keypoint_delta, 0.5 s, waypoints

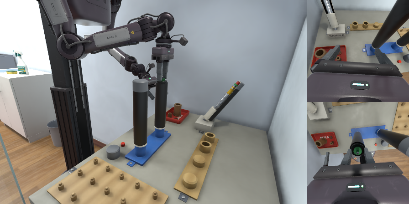R 41 121 658, 0 100 0, -52 0 -85, 38. L 41 250 808, 61 57 -54, -66 0 -75, 110. Base. Camera 420, 1 34 94, 100 -3 0

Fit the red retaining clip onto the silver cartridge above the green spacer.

R459463498512498487518499497 L500500500 B500500500
